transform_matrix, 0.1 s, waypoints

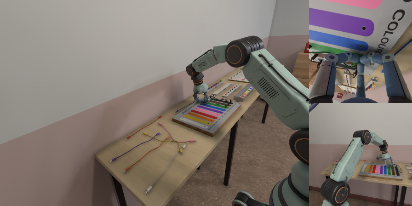R 504 -308 28, -15 -30 -94, 93 -38 -3, 5, tips 0 -11 133, 7 4 130, -11 7 133. Base. Camera 53 584 495, 66 -62 -42, -72 -69 -9
matrix: 0.347 0.926 -0.152 0.504 0.877 -0.377 -0.297 -0.308 -0.332 -0.030 -0.943 0.028; gripper: 0.005; thumb: 0.000 -0.011 0.133; index: 0.007 0.004 0.130; middle: -0.011 0.007 0.133
base: 0.000 0.000 0.000

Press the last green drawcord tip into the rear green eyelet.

matrix: 0.345 0.926 -0.156 0.504 0.877 -0.377 -0.297 -0.308 -0.334 -0.035 -0.942 0.027; gripper: 0.020; thumb: 0.000 -0.019 0.132; index: 0.015 0.008 0.132; middle: -0.017 0.010 0.133
